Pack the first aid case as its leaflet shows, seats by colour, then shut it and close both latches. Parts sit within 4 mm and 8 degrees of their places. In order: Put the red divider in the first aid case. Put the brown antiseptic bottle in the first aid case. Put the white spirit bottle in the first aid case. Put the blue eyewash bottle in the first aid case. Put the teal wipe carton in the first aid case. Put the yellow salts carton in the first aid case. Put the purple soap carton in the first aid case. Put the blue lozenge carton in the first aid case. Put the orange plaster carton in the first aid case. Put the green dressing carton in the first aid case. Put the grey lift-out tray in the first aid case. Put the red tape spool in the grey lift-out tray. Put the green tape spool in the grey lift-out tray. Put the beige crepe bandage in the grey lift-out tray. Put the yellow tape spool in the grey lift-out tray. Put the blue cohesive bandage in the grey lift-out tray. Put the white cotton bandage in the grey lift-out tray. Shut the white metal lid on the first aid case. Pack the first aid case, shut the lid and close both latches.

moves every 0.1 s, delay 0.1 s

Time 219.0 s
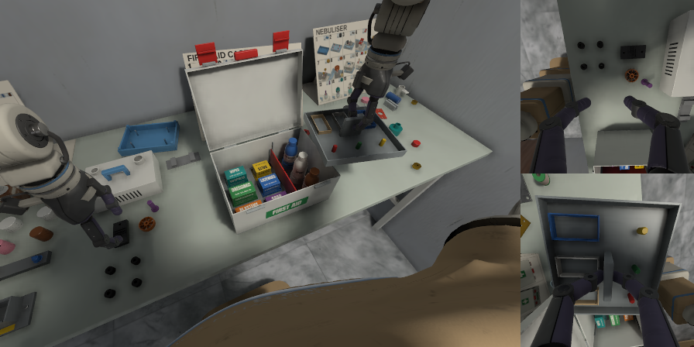C552 R560588357501600497523497403005t500489645i500511646e594505318 L428599293500600500461500592049t500533646i500468646e396503256

R481498480499481501500
R481498480499481501500
R481498479499481501500
R480498479499481501500
R480498480499482501500
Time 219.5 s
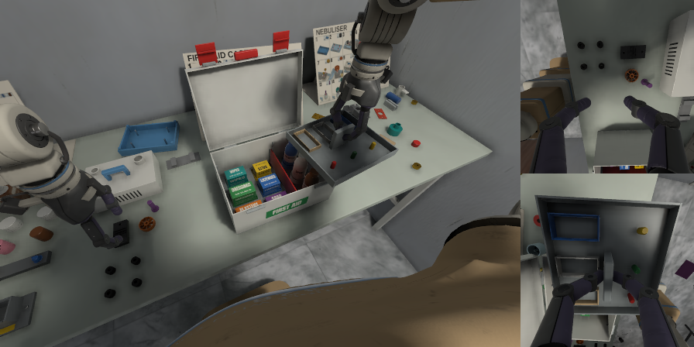C552 R550588347502600497555497416005t500489645i500511646e592504318 L428599293500600500461500592049t500533646i500468646e396503256

R478498482499481500500
R478498484499482500500e483493503
R476498485499481501500e481493503
R475498488499481501500e480495503
R474498491499481501500e476496504
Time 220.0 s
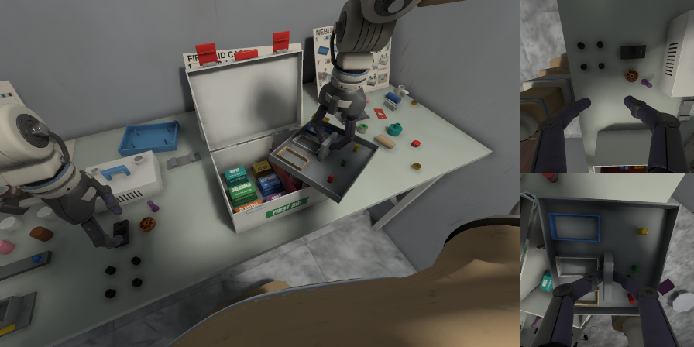C552 R539588339502600496580496440005t500489645i500511646e583501320 L428599293500600500461500592049t500533646i500468646e396503256

R473498494499481501500
R473498496499481501500
R474499498499482501500
R473498500499481501500
R473498501499481501500
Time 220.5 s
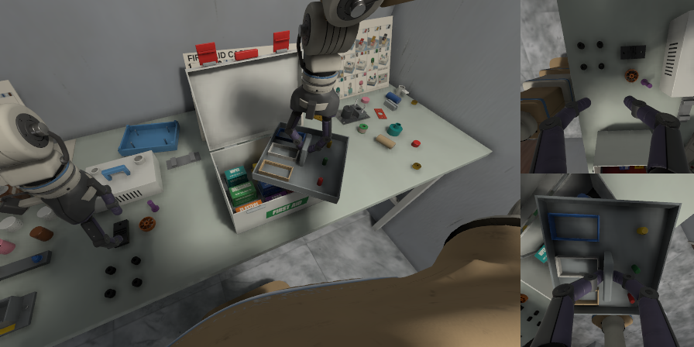C552 R525588337503600495596496471005t500489645i500511646e570499321 L428599293500600500461500592049t500533646i500468646e396503256

R473498501499481501500
R474498500499482501500
R474499500500481502500
R474499501500481502500
R474501501499481501500
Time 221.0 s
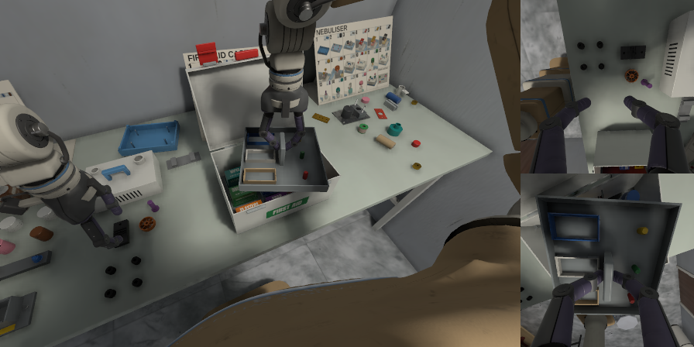C552 R511588338503600494600497506005t500489645i500511646e555499321 L428599293500600500461500592049t500533646i500468646e396503256

R475503501499482501500
R478509500500482501500
R483514500500484501500
R491518500500490501500
R498518500
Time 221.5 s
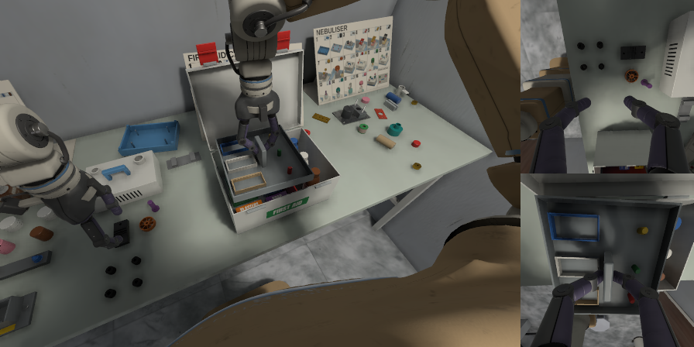C552 R499593339504600494593498537005t500489645i500511646e544503320 L428599293500600500461500592049t500533646i500468646e396503256

R501510499
hold
hold
hold
hold
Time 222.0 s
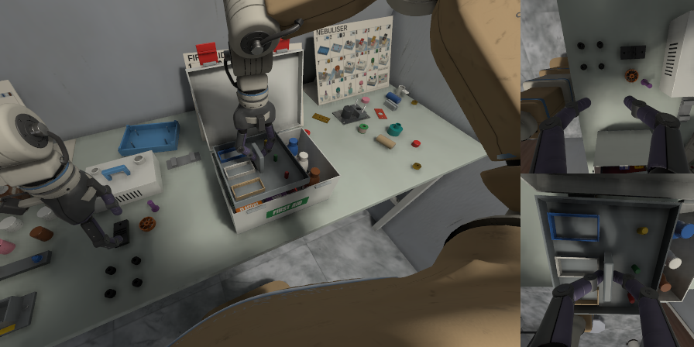C552 R499597339504600494592499538005t500489645i500511646e544505321 L428599293500600500461500592049t500533646i500468646e396503256

hold
R502499499
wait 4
R500499498500501501500
R500501498
R501503499
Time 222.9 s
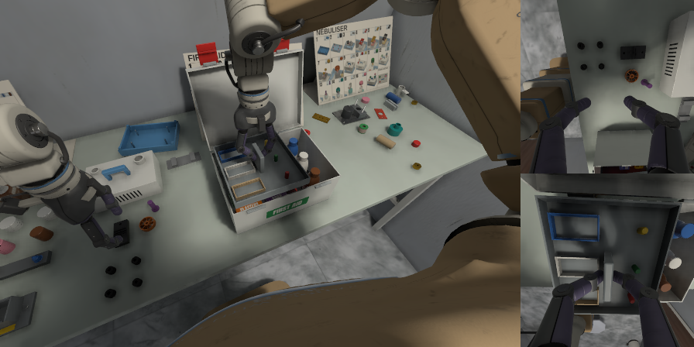C552 R499597339503600494593499538005t500489645i500511646e544505321 L428599293500600500461500592049t500533646i500468646e396503256

R501505499
R501505499
R500503500
R500500501
R500500500502500501500
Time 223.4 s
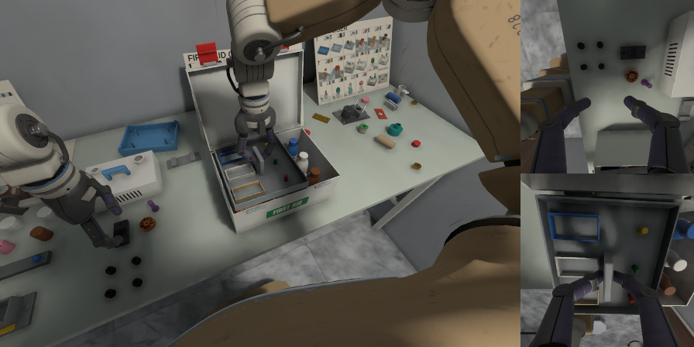C552 R499600339503600494593500537005t500489645i500511646e544507322 L428599293500600500461500592049t500533646i500468646e396503256

R501502498503500501500
R502503496504500502500
R501504495504500502500
R498505496503500501500
R496507497
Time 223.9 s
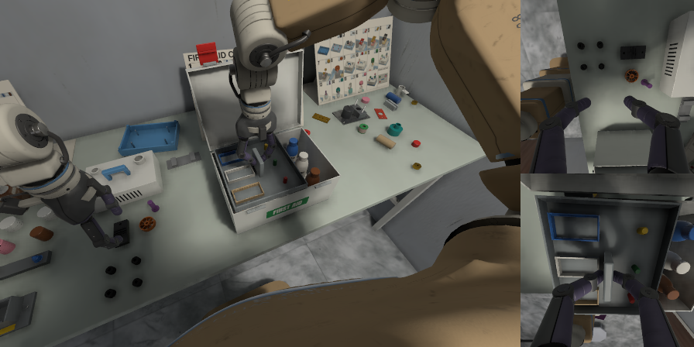C552 R499602339501600499593500537005t500489645i500511646e545507323 L428599293500600500461500592049t500533646i500468646e396503256

R497507497
R500507498
R501506499
R501505499
R501502499
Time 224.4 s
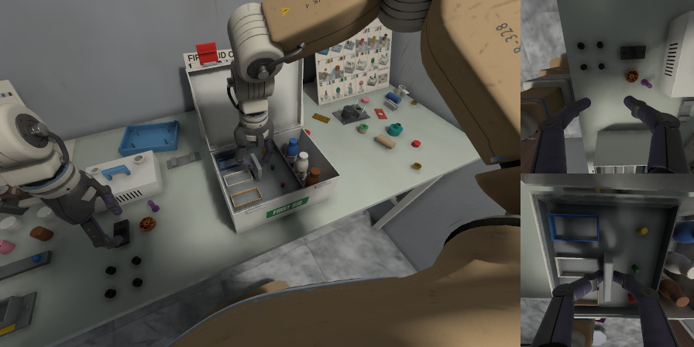C552 R498607338501600500593499538005t500489645i500511646e544510324 L428599293500600500461500592049t500533646i500468646e396503256

hold
hold
R501504498
R501509498
R501511499
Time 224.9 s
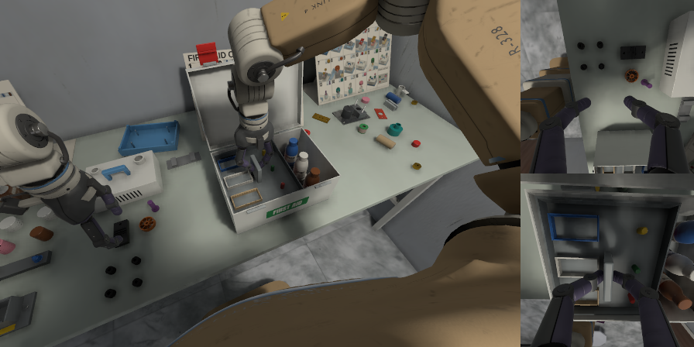C552 R498609338501600500593499538005t500489645i500511646e544512324 L428599293500600500461500592049t500533646i500468646e396503256

R501509499
R501507499
R501505499
hold
hold
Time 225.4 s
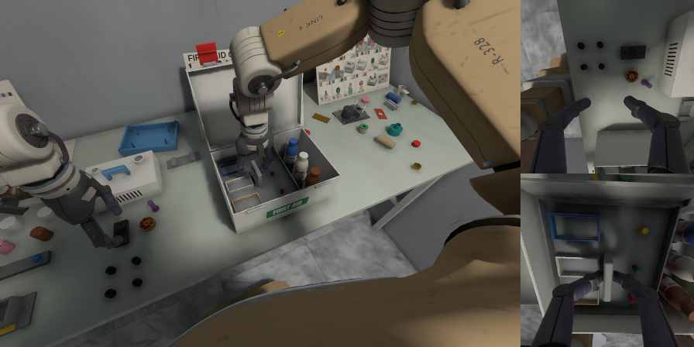C552 R498614338501600500593499538005t500489645i500511646e543514325 L428599293500600500461500592049t500533646i500468646e396503256

hold
R500501499t500512495i500480491
Rt500499500i500499500
Rt500498500i500502500
Rt500496500i500504500
R501500499t500491500i500509500
Rt500490500i500509500
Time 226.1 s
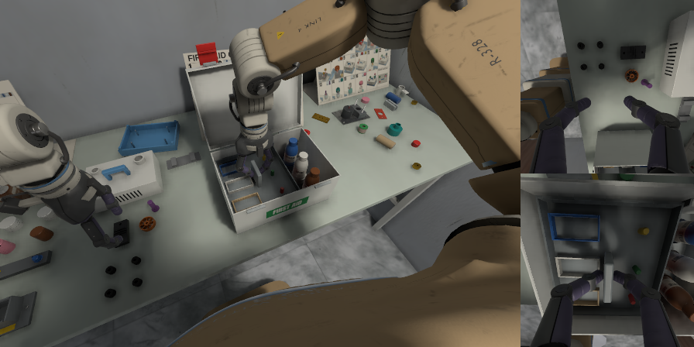C552 R498614338501600500593499538012t500486645i500515646e543515325 L428599293500600500461500592049t500533646i500468646e396503256

Rt500493500i500506500
hold
hold
hold
R501488499
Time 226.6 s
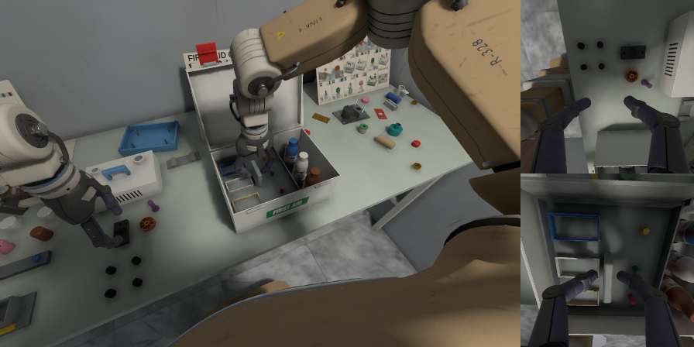C552 R498614338501600500593499538028t500477645i500522646e543514325 L428599293500600500461500592049t500533646i500468646e396503256

R501476497
R502466493
R503464486
R503472476
R504485468499500500500
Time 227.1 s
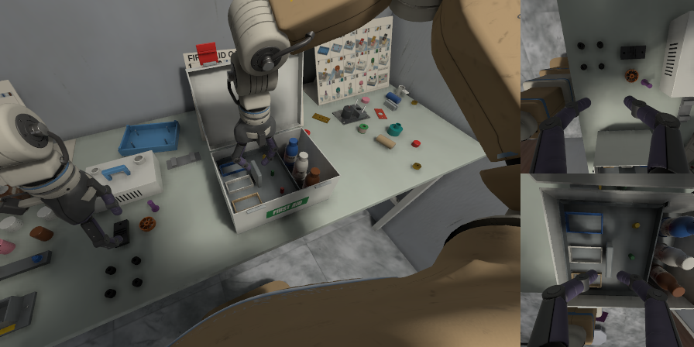C552 R498599333500600500593500538028t500477645i500522646e547505322 L428599293500600500461500592049t500533646i500468646e396503256

R504495468
R504500474500500500500
R503501484
hold
hold
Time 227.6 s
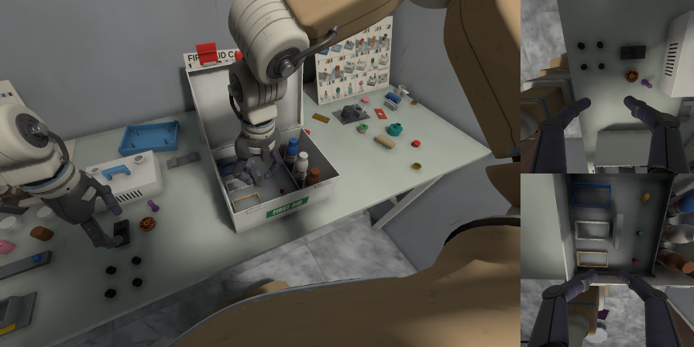C552 R500599322500600500593500538028t500477645i500522646e549503322 L428599293500600500461500592049t500533646i500468646e396503256

hold
B502497500
B506486500
B513471501
B518459501
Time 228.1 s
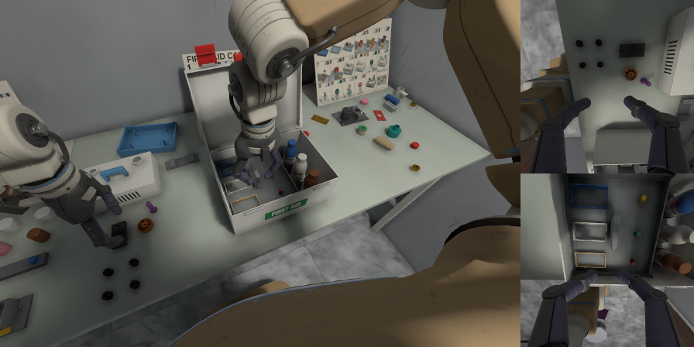C552 R501599323501600500593499538028t500477645i500522646e551503324 L428599294501600501461500592049t500533646i500468646e398503258

B522452500
B522451500
B519456501
B515466501
B509480500
